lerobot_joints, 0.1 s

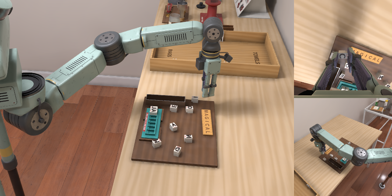R joints -38 104 85 59 81 101 -21, 863 89 91, 0 0 -100, -2 -100 0, 25. Torso joints 618. Base. Camera 332 -954 852, 22 79 -57, 96 -27 0
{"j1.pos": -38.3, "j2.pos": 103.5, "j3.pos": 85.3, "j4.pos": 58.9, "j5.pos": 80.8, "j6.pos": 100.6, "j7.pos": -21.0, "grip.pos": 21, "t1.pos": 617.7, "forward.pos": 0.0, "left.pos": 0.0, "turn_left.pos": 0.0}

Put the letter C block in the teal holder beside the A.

{"j1.pos": -46.0, "j2.pos": 103.5, "j3.pos": 82.0, "j4.pos": 73.7, "j5.pos": 79.1, "j6.pos": 101.2, "j7.pos": -5.3, "grip.pos": 15, "t1.pos": 617.7, "forward.pos": 0.0, "left.pos": 0.0, "turn_left.pos": 0.0}
